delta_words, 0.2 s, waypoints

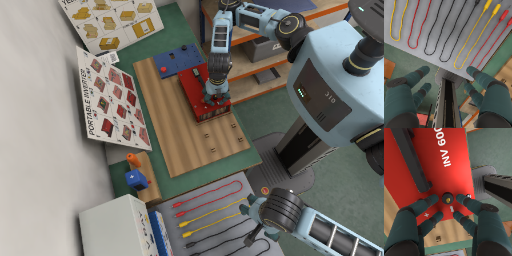R 50 804 519, 0 100 1, 99 0 10, 30, tips 18 -25 130, 19 22 130, -19 17 129, -19 -17 129. L 151 713 50, 0 100 0, -72 0 69, 66, tips 18 41 131, 19 -41 131, -19 -41 131, -19 41 131. Base. Camera 896, -6 90 43, 100 6 0

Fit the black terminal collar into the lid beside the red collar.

R up 1 tipaway 0 open 12t501495501i500506501m500506502r500494502 L right 0 open 1t500501500i500500500m500500500r500500500 B500500500
